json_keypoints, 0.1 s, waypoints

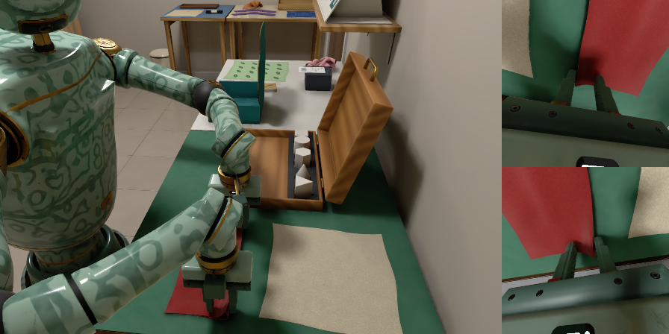R 516 -289 803, 0 -1 -100, 100 3 0, 30. L 515 -73 804, -1 0 -100, -100 -2 1, 30. Base. Camera 612 -658 1360, -9 82 -56, 100 10 -1
{"right": {"points": [516.2, -287.8, 923.1, 490.6, -289.3, 803.3, 540.9, -288.0, 803.0]}, "left": {"points": [515.5, -72.2, 923.8, 489.5, -73.3, 803.9, 539.8, -72.3, 803.6]}, "base": [0.0, 0.0, 0.000]}

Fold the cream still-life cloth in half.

{"right": {"points": [516.0, -287.5, 952.5, 490.3, -288.6, 832.6, 540.6, -287.4, 832.4]}, "left": {"points": [517.4, -69.2, 953.3, 491.2, -70.2, 833.5, 541.5, -69.6, 833.1]}, "base": [-0.2, -0.1, -0.001]}
